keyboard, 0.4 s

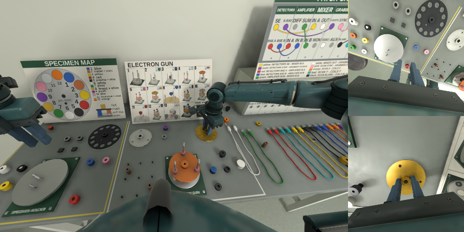R 157 446 385, 0 100 0, -36 0 93, 26. L -368 275 200, 0 100 0, 97 0 24, 23. Base. Camera 465, 0 68 74, 100 0 0

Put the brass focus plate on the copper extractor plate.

R> r8 s1 x26
